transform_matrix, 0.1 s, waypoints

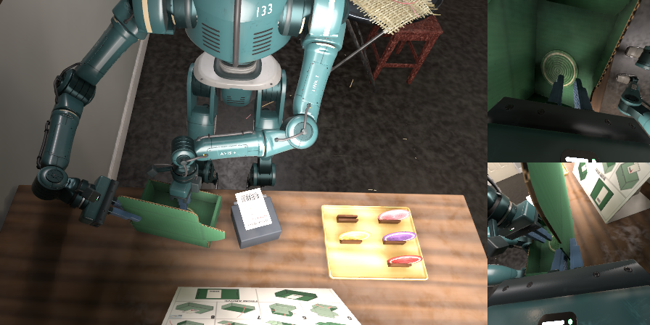R 520 -226 147, 8 81 -59, 99 -10 -1, 7. L 439 -124 47, 27 -5 -96, -95 16 -27, 20. Base. Camera 814 25 939, -51 2 -86, -5 100 5
right matrix: 0.070 0.994 0.078 0.520 0.582 -0.104 0.807 -0.226 0.810 -0.011 -0.586 0.147; gripper: 0.007
left matrix: -0.165 -0.950 0.265 0.439 -0.986 0.159 -0.045 -0.124 0.001 -0.269 -0.963 0.047; gripper: 0.020
base: 0.000 0.000 0.000

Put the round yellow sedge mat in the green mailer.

right matrix: 0.070 0.994 0.078 0.520 0.581 -0.104 0.807 -0.227 0.811 -0.011 -0.585 0.147; gripper: 0.000
left matrix: -0.164 -0.947 0.275 0.430 -0.986 0.158 -0.045 -0.112 -0.001 -0.279 -0.960 0.099; gripper: 0.023
